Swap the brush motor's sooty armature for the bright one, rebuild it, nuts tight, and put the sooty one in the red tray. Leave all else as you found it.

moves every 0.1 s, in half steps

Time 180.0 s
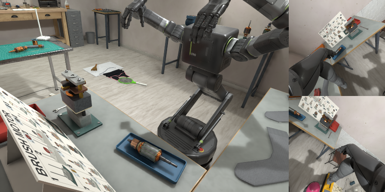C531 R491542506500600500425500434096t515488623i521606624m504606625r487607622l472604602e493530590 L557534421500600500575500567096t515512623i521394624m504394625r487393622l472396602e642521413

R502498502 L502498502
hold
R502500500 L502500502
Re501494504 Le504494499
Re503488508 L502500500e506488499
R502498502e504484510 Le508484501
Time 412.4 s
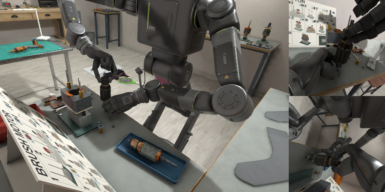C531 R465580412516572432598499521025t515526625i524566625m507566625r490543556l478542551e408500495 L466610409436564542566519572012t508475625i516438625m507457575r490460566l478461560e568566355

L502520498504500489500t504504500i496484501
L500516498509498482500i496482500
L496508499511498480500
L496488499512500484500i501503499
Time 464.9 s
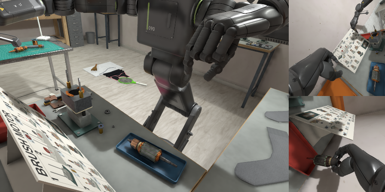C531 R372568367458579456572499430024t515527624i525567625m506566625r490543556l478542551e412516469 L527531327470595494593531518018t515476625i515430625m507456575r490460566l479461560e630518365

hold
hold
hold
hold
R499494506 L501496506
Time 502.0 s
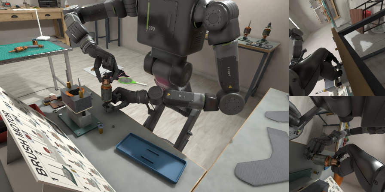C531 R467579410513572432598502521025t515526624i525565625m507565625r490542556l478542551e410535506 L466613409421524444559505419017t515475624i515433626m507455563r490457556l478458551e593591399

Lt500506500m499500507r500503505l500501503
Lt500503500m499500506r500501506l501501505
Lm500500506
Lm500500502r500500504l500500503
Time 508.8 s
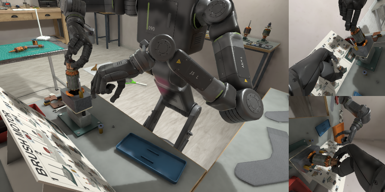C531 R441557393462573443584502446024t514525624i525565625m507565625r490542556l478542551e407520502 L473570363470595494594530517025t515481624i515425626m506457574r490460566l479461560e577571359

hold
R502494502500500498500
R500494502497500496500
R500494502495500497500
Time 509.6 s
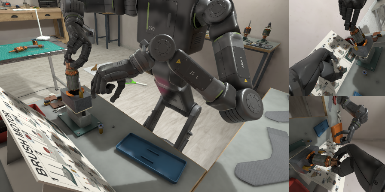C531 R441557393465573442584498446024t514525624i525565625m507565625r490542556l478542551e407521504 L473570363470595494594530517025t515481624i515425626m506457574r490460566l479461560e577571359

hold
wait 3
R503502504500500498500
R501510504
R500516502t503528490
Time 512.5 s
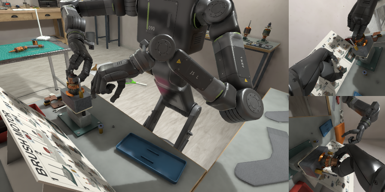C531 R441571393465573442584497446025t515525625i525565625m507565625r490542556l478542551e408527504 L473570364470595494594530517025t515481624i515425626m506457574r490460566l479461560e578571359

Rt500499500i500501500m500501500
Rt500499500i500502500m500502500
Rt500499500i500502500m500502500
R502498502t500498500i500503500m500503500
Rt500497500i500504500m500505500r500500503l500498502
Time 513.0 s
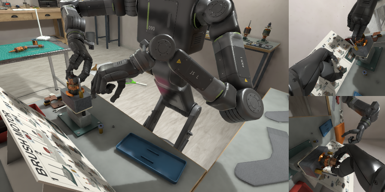C531 R441571393465573441584497446031t515522625i525568625m507568626r490542556l478542551e408527504 L473570364470595494594531517025t515481624i515425626m506457574r490460566l479461560e578571359

Rt500498500i499504500r500499504l501497503
Rt500499500r500497504l501498505
Rt500500499r500498505
Rr500500504
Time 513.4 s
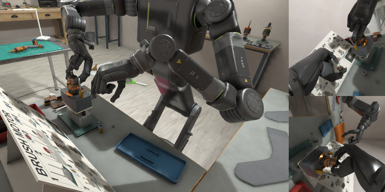C531 R441571393465573442584497446036t515521624i524572626m507572626r490540561l479539556e408527504 L473570364470595494594531517025t515481624i515425626m506457574r490460566l479461560e578571359

Rr500500504l500500502
hold
Rt500499501r500500502l500500502
R500496500501506496500l500500502
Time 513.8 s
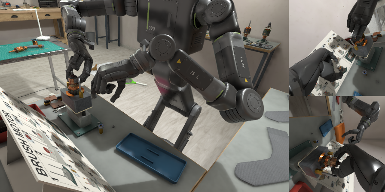C531 R441571393465573442584497446035t515522624i524572626m507572626r490540565l479539558e408527504 L473570364470595494594531517025t515481624i515425626m506457574r490460566l479461560e578571359

R500494500505514491500
R502492500506520487500
R502490498508522485500m499501500
R501490496509524482500
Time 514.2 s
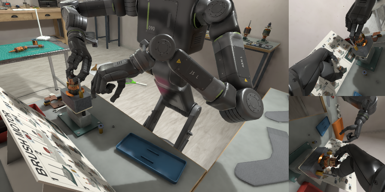C531 R441570393465579450576492435035t515521625i524572626m507570625r490540566l478539559e408528503 L473570364470595494594530517025t515481624i515425626m506457574r490460566l479461560e578571359

R501490496509526482500m499502500
R501490494509526482500m499503500
R501492496509526482500m500503500
R499492496510526484500m500503500
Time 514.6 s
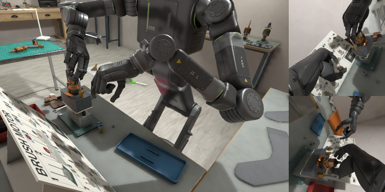C531 R441569393467585460564489424036t515521625i524572626m506572625r490540566l478539559e408529500 L473570364470595494594530517025t515481624i515425626m506457574r490460566l479461560e578571359

R500490498510526484500m500501500
R502490498509526482500m500499500
R500490500509526482500
R500492498510526484500
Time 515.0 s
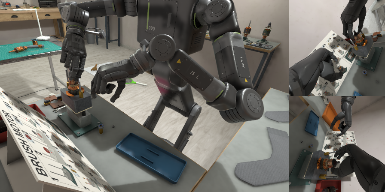C531 R441568393472592473546488412036t515521625i524572626m506572625r490540566l478539559e408530497 L473570364470595494594530517025t515481624i515425626m506457574r490460566l479461560e578571359

R500492498510524484500
R498492498509526482500
R498490498509526482500
R500490498509526482500
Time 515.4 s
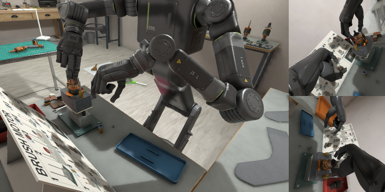C531 R441567392479596483528489405036t515521625i524572626m506572625r490540566l478539559e408530494 L473570363470595494594530517025t515481624i515425626m506457574r490460566l479461560e578571359

R500490498510524484500
R498492498510526484500
R500492500508526485500
R500492500509526482500e498490488
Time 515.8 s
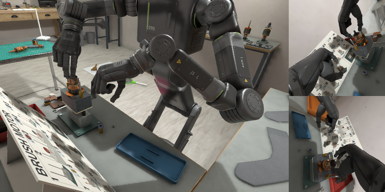C531 R440566392487599491513493401036t515521625i524572626m506572625r490540566l478539559e408529490 L473570363470595494594530517025t515481624i515425626m506457574r490460566l479461560e578571359

R498492500509524482500
R498492498510524484500
R500492500508522485500
R500494500506518489500
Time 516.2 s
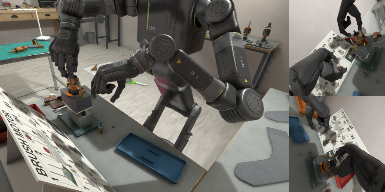C531 R440564392499600499494499400036t515521625i524572626m506572625r490540566l478539559e408528487 L473570363470595494594530517025t515481624i515425626m506457574r490460566l479461560e578571359

hold
hold
hold
Rt500507500i500494500m500495500
Rt500511500i500489500m500489500
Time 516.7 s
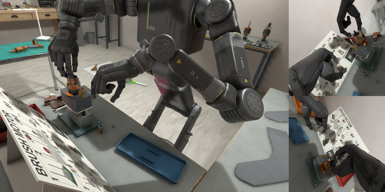C531 R440564392500600500492500400030t515524625i524569626m506569625r490540566l478539559e408528487 L473570363470595494594530517025t515481624i515425626m506457574r490460566l479461560e578571359

Rt501512498i499494499m500495499l500500499
Rt500502500i500498500m500499500l501500500
Rt500502500i500498500m500497500
Rt501514496i499491498m500491498r500500499l500500499
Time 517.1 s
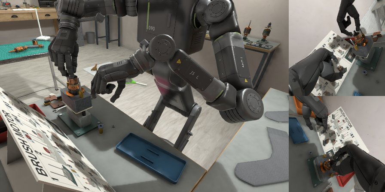C531 R440564392500600500492500400017t515531624i524563625m506563625r490540566l479539559e408528487 L473570363470595494594530517025t515481624i515425626m506457574r490460566l479461560e578571359

Rt500501500i500498500m500499500r500500501l500500501
Rt500504499i500498500m500499500r499500500l500500501
Rt499493502i501503501m500502501r500500501
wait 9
R500498502
hold
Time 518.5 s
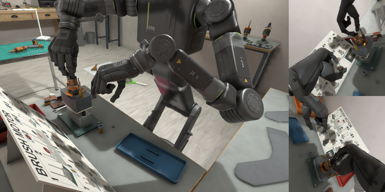C531 R440564392500600500492500400014t515532624i524561625m506561625r490540566l479539560e408528487 L473570363470595494594530517025t515481624i515425626m506457574r490460566l479461560e578571359

hold
R500502500
R500506500
R500510498
R500510498
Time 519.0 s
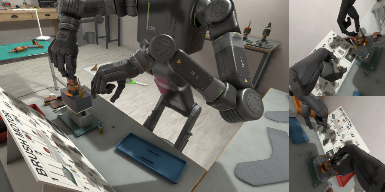C531 R440566392500600500492500400014t515532624i524561625m506561625r490540566l479539560e408528487 L473570363470595494594530517025t515481624i515425626m506457574r490460566l479461560e578571359

hold
hold
hold
R501506504m501501501
R503512506
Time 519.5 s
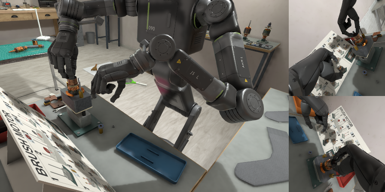C531 R440567392499600500492500400014t515532624i524561625m506561624r490540566l479539560e409529487 L473570363470595494594531517025t515481624i515425626m506457574r490460566l479461560e578571359

R503516508t500501500
R504520510t500501500
Rm500502502
R501520506m500502503
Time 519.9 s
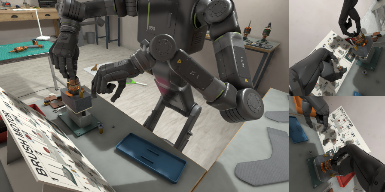C531 R440567392499600499492499400014t515531625i524561625m506560624r490540566l479539560e409529488 L473570364470595494594531517025t515481624i515425626m506457574r490460566l479461560e578571359

hold
Rt500502500m500503503
Rm500504503
hold
Rt500503499m500505504
R501520504m500505504
R501526504m500506504
R501534506
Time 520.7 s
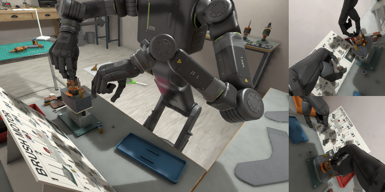C531 R440567392499600498492498400013t515533624i524561625m506560624r490540566l479539560e409530488 L473570364470595494594531517025t515481624i515425626m506457574r490460566l479461560e578571359

R501538506t501502500
R501536506m501507504
hold
hold
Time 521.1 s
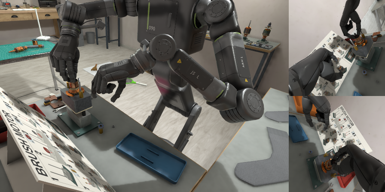C531 R440570392499600498492498400012t515534624i524561625m506561625r490540566l479539560e409531488 L473570364470595494594531517025t515481624i515425626m506457574r490460566l479461560e578571359

Rm501507504
Rt500499500
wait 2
R501526506m501507505
R501530506t500498501
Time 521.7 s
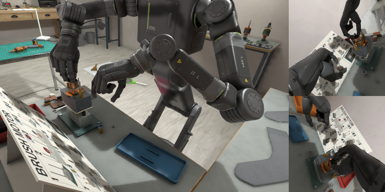C531 R440570392499600498492498400013t515534624i524561625m507561625r490540566l479539560e409531488 L473570364470595494594531517025t515481624i515425626m506457574r490460566l479461560e578571359

R501534506m500507505
R501534506
Rt500498500
hold
Rm501509505
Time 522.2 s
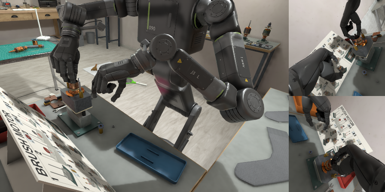C531 R440570392498600498492497400013t515532624i524561625m506560625r490540566l479539560e409531488 L474570364470595494594531517025t515481624i515425626m506457574r490460566l479461560e578571359

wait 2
R499526508m501510505
R501518508t500498501m500511505
R501512508
R501506506
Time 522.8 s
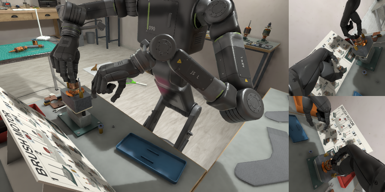C531 R440570392499600498492498400016t515531625i524561625m506561625r490540566l479539560e409531488 L473570364470595494594531517025t515481624i515425626m506457574r490460566l479461560e578571359

R501500504t500501500
R501496504m501508504
R500496502m501506503
hold
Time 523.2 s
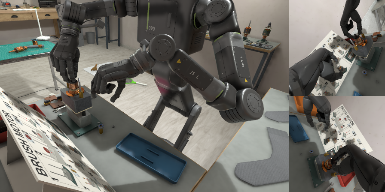C531 R440569393499600500492500400019t515532625i524562625m507569630r490540566l479539560e409531488 L473570364470595494594531517025t515481624i515425626m506457574r490460566l479461560e577571359

Rm500496498
Rm499493496
Rm499493496
hold
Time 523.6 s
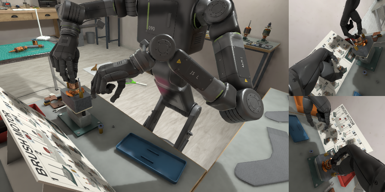C531 R440570393500600500492500400016t515532625i524562625m506563626r490540566l479539560e409531488 L473570363470595494594531517025t515481624i515425626m506457574r490460566l479461560e577571359

Rm500498499
R500490502t500495500i500505500m500505500
R500478500t500490500i500510500m500510500
R502462500
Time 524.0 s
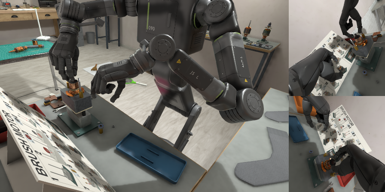C531 R440567393500600500492500400028t515526625i524568625m506569626r490540566l479539560e409530488 L473570363470595494594530517025t515481624i515425626m506457574r490460566l479461560e578571359

R502452498
R502450498
R500456498
R502470500e497480496
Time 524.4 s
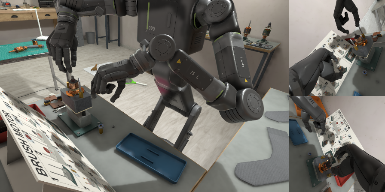C531 R440558392499600500492500400035t515522625i524572625m506572626r490540566l479539560e408526486 L473570363470595494594530517025t515481624i515425626m506457574r490460566l479461560e578571359

hold
hold
R500498502
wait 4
R488498516500506500500
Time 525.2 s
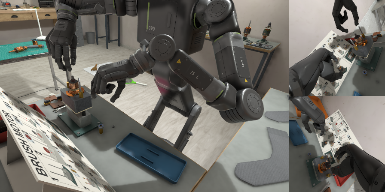C531 R440558392500600500492500400035t515522625i524572625m506572626r490540566l479539560e408524486 L473570363470595494594530517025t515481624i515425626m506457574r490460566l479461560e578571359

R473498533500514500500
R452500554500522500500
R438504569500528500500
R431524574500532500500
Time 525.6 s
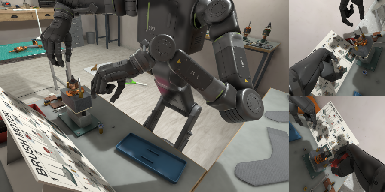C531 R430558402500600500476500403035t515522625i524572625m506572626r490540566l479539560e407524496 L473570363470595494594531517025t515481624i515425626m506457574r490460566l479461560e578571359

R434546571500534500500
R441570562500534500500
R448582555500532500500
R455586548500530500500e514520550
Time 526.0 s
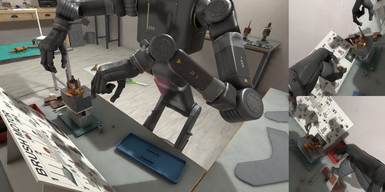C531 R419570413500600500458500409035t515522625i524572625m506572626r490540566l479539560e409528511 L473570364470595494594531517025t515481624i515425626m506457574r490460566l479461560e578571359

R460582543500528500500e513516543
R469566533500522500500
R477546524500516500500
R488522512
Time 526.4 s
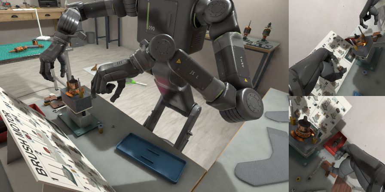C531 R413584420501600500444500417035t515522625i524572625m506572626r490540566l479539560e411531518 L473570364470595494594530517025t515481624i515425626m506457574r490460566l479461560e578571359

hold
R502500500500500502500
R502498500
hold
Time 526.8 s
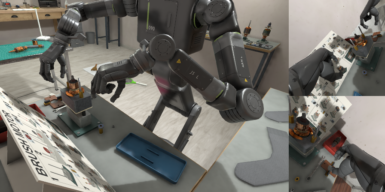C531 R412585420500600500443500418035t515522625i524572625m506572626r490540566l479539560e412531518 L473570364470595494594530517025t515481624i515425626m506457574r490460566l479461560e578571359

Rt500499500i500502501
Rt500492501i500510502m500506501r500499505l500500501
Rt500480501i499521501m500517501r499500523l501497513
Rt500471499i497528499m499526501r497527550l499509537
Rt501474497m498527499r497559549l493541546
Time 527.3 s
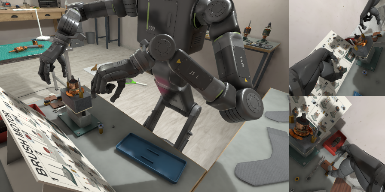C531 R412585420500600500443500418071t515504626i523593627m506588627r489541593l480536576e411531518 L473570364470595494594530517025t515481624i515425626m506457574r490460566l479461560e578571359

Ri498513497m498519498r498559530l491562529
Rt500493498r500536507l494552507
Rr500516498
Rr500509498l501509496
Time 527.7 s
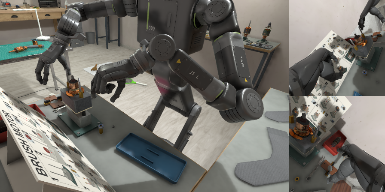C531 R412585420500600500443500418096t515488623i521603625m504606625r487600623l471599605e411531518 L473570364470595494594530517025t515481624i515425626m506457574r490460566l479461560e578571359

Rl501506497
hold
R498508502500502500500
R491524506500506500500
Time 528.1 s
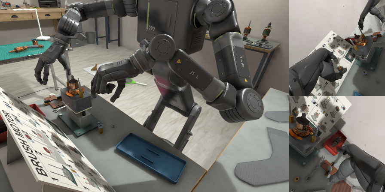C531 R412585420500600500443500418096t515488623i521603625m504607625r487606621l472604602e412532519 L473570364470595494594530517025t515481624i515425626m506457574r490460566l479461560e578571359

R481546507500510500500
R471566511500514500500
R467578511500516500500
R466582514500518500500
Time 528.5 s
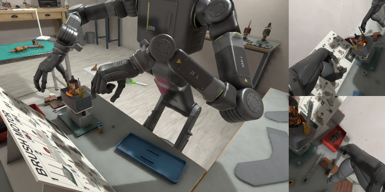C531 R407597422500600500436500423096t515488623i521603625m504607625r487606621l472605602e413536519 L473570364470595494594530517025t515481624i515425626m506457574r490460566l479461560e578571359

R469570511500514500500
R477552508500512500500
R486530504
R494512503
